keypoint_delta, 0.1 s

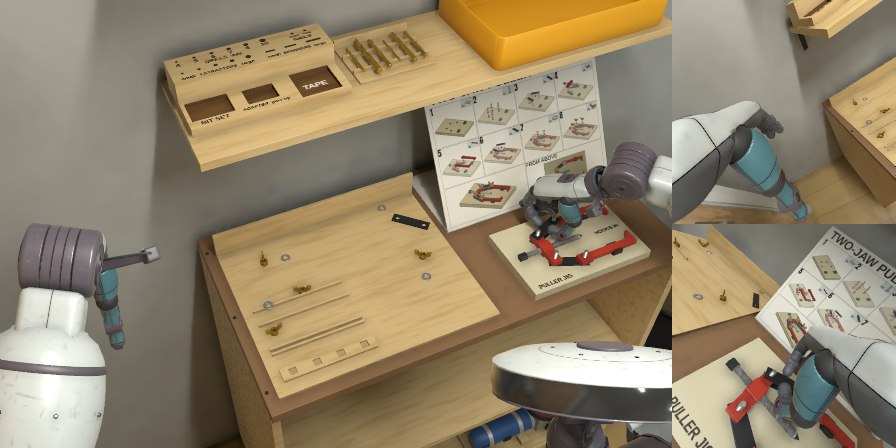R 413 1158 1095, -4 100 -1, -69 -2 72, 6, tips 24 39 133, 26 74 136, 9 56 78. L -358 878 694, 0 100 0, 40 0 -92, 119, tips 22 14 152, 30 -130 154, 6 -130 154. Base. Camera 1195, -1 72 69, 100 2 0

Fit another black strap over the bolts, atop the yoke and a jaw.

R500500500496501504504501496t501504499i500497499m500500500 L500500500 B500500500
